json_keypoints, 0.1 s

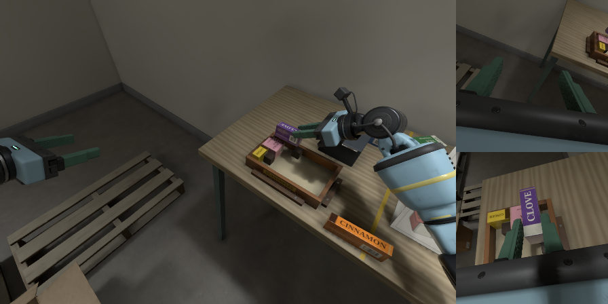R 643 -215 124, 53 63 -56, 76 -65 0, 26. L 501 333 201, 79 -44 -44, -48 -88 1, 81. Base. Head 0 46. Camera 168 0 527, 70 0 -72, 0 -100 0
{"right": {"points": [579.0, -290.4, 191.9, 625.5, -199.9, 124.2, 660.5, -229.8, 124.0]}, "left": {"points": [406.8, 385.2, 253.8, 476.9, 288.6, 201.8, 525.5, 376.8, 201.1]}, "base": [0.0, 0.0, 0.000], "head": [0.000, 0.802]}

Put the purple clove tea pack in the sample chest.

{"right": {"points": [581.8, -290.9, 189.7, 629.7, -201.5, 121.9, 662.6, -229.8, 121.8]}, "left": {"points": [406.7, 385.3, 253.8, 476.7, 288.7, 201.8, 525.4, 376.9, 201.1]}, "base": [-0.1, -0.1, 0.000], "head": [-0.002, 0.802]}
